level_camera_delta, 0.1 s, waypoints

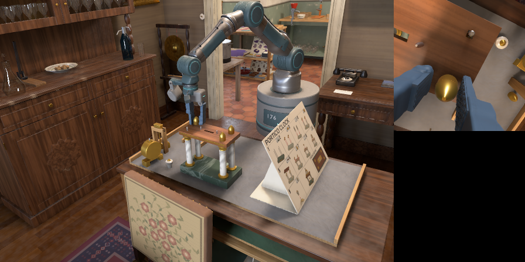R -50 561 1199, 0 100 0, -88 0 47, 35. Base. Camera 796, -3 45 89, 100 6 0

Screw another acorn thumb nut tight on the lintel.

R498499491500425500500 B500499500
